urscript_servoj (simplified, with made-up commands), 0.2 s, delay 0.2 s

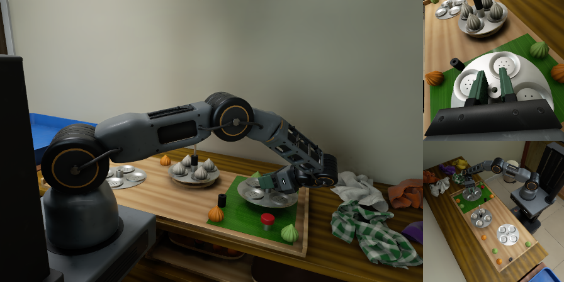R joints 52 69 55 48 98 45, 486 -319 89, 27 84 -48, 95 -31 0, 23. Torso joints 508. Base. Camera -344 -404 466, 91 30 -30, 33 -94 7
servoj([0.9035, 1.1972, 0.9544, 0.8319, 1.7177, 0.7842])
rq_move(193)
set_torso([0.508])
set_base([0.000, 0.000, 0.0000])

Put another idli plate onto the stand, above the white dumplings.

servoj([0.8367, 0.8990, 1.2798, 0.8807, 1.6464, 0.8095])
rq_move(255)
set_base([0.000, 0.000, -0.0001])
